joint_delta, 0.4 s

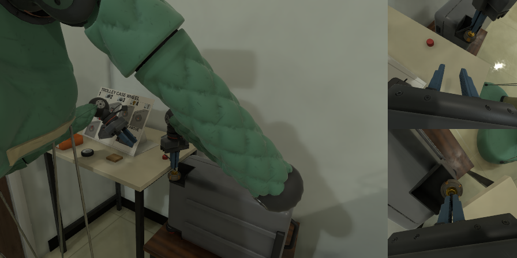R joints 21 42 -49 114 43 -94 0, 576 -211 59, -1 0 -100, -79 62 0, 4. L joints 2 9 -18 113 48 -85 127, 601 4 110, 12 -71 -70, -99 -17 0, 34. Torso joints 856. Base. Camera -261 -534 559, 90 27 -35, 31 -95 7

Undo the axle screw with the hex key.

R538540442505544572203496 L501500500499501500500500 B500500500
